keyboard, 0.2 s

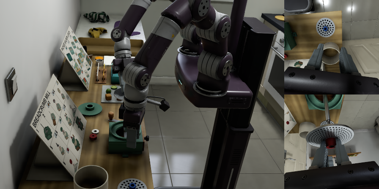R -17 600 1116, 19 76 -62, 96 0 29, 22. L 13 618 818, 1 100 0, -20 0 -98, 40. Base. Camera 869, 3 48 87, 100 -7 0

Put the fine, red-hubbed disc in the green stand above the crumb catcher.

R> d2 f16 q1 x22
